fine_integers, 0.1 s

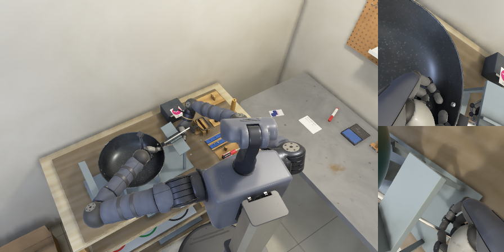R 501 83 95, -90 18 -40, 43 55 -72, 0, tips 18 42 105, 19 56 107, 7 45 63, -11 43 56, -22 42 51. L 468 220 168, 28 -81 -52, -58 -57 57, 6, tips 18 -30 107, 19 -59 108, 6 -44 65, -10 -42 58, -22 -41 52. Base. Camera -417 386 1478, 58 -22 -78, -33 -94 2
50055,8302,9464,-10432,-17176,4520,0,1763,4160,10530,1875,5553,10699,687,4494,6290,-1055,4319,5627,-2208,4202,5122,46781,22000,16813,21301,-5419,6798,597,1787,-3041,10659,1901,-5850,10788,648,-4426,6529,-1035,-4150,5787,-2158,-4088,5245,0,0,0

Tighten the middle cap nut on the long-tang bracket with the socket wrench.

50044,8333,9469,-10434,-17174,4510,0,2236,6368,9022,2774,2554,7406,687,4491,6288,-985,4252,5577,-2167,4206,5124,46561,22906,17070,21237,-6353,6768,513,1787,-3241,10559,1801,-6050,10788,648,-4326,6929,-1035,-4050,5987,-2158,-4088,5445,-4,-10,4
